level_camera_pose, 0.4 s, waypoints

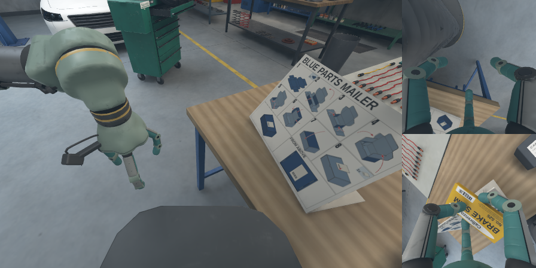R 422 148 238, 40 89 23, -78 46 -42, 39, tips 0 -14 141, 32 9 145, -33 9 145. L -152 339 225, 0 100 0, -98 0 17, 90, tips 0 53 146, 46 -26 147, -46 -26 147. Base. Head 0 46. Camera 489, 0 72 69, 100 0 0
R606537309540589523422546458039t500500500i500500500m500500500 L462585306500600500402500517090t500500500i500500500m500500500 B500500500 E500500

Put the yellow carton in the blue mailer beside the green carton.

R581547297540589522422545457025t500500499i477496492m523496493 Lt500500501i499500500 B500500501
